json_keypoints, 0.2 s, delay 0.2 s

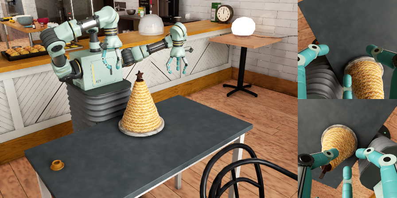R 392 -87 378, 8 -1 -100, -100 3 -8, 36, tips 0 -27 147, 22 13 147, -22 13 146. L 399 340 261, 0 0 -100, 98 21 0, 76, tips 0 46 146, 40 -23 147, -39 -23 146. Base. Camera 1534 -763 759, -73 56 -40, 62 78 -3
{"right": {"points": [382.3, -86.2, 497.8, 419.9, -87.8, 380.5, 364.3, -86.2, 375.9], "thumb": [0.0, -26.5, 146.8], "index": [22.4, 13.2, 146.7], "middle": [-21.6, 12.7, 146.1]}, "left": {"points": [399.3, 340.2, 381.0, 446.0, 350.2, 261.0, 352.7, 329.7, 260.9], "thumb": [0.0, 45.7, 146.0], "index": [39.7, -23.4, 146.9], "middle": [-39.4, -22.9, 146.1]}, "base": [0.0, 0.0, 0.000]}

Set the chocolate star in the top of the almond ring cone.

{"done": true}
